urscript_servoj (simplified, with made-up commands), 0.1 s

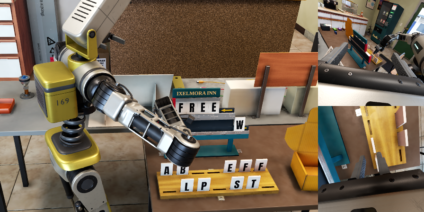R joints 56 65 -78 140 -130 92 98, 323 -239 936, 26 -13 -96, -40 -91 2, 29. L joints -2 33 53 137 -52 88 -21, 269 242 1222, 38 -92 -7, -92 -39 8, 110. Torso joints 474. Base. Camera -347 -1195 1804, 45 74 -50, 87 -50 4
right: servoj([0.9819, 1.1306, -1.3614, 2.4441, -2.2654, 1.6037, 1.7051])
right: rq_move(189)
left: servoj([-0.0316, 0.5691, 0.9257, 2.3864, -0.9161, 1.5282, -0.3691])
left: rq_move(0)
set_torso([0.474])
set_base([0.000, 0.000, 0.0000])

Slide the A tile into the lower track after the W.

right: servoj([0.8950, 1.1483, -1.4150, 2.4803, -2.3799, 1.5599, 1.7552])
set_base([0.000, 0.000, -0.0002])
